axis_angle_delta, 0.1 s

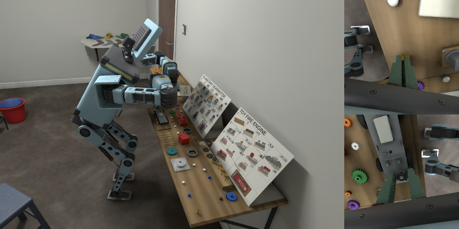R 320 -40 71, 3 -1 -100, -97 -26 -2, 24. L 437 186 24, 1 0 -100, 98 -20 1, 3. Base. Camera 375 -1481 871, 3 86 -51, 100 -2 4

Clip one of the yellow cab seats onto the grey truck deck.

right position: 0.0 0.0 -0.1; rotation: -0.29 0.95 0.09 0.1; gripper: 2.6
left position: 0.0 0.0 -0.1; rotation: 0.90 0.42 0.13 0.1; gripper: 0.0
base: 0.0 0.0 0.0
